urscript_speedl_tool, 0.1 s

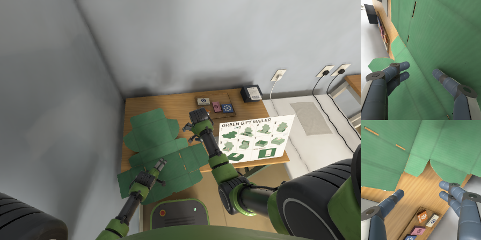R 65 871 423, -31 90 29, -72 -43 55, 71, tips 0 -43 146, 12 45 147, -12 45 147. L -110 982 275, 35 61 71, -43 78 -45, 46, tips 0 33 146, 12 -31 147, -12 -31 147. Base. Camera 1023, 0 86 51, 100 0 0

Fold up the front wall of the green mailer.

speedl(in_tool([-0.061, -0.006, 0.113, -0.17, -0.31, 0.64]), a=5) # right
rq_move(109) # right
set_thumb([0.000, 0.000, 0.000]) # right
set_index([0.000, 0.000, 0.000]) # right
set_middle([0.000, 0.000, 0.000]) # right
speedl(in_tool([0.006, -0.017, 0.021, 0.00, 0.00, 0.00]), a=5) # left
rq_move(112) # left
set_thumb([0.000, 0.000, 0.000]) # left
set_index([0.000, 0.000, 0.000]) # left
set_middle([0.000, 0.000, 0.000]) # left
set_base([0.000, 0.000, 0.00])
